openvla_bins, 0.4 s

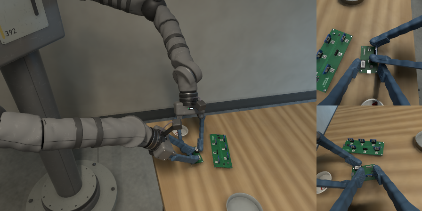R 110 163 818, 74 37 55, 25 61 -75, 20. L 115 145 862, 7 99 12, -99 9 -11, 44. Camera 1435, 0 -78 -63

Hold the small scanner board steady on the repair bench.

128 128 128 128 128 128 73 128 126 126 128 127 128 121
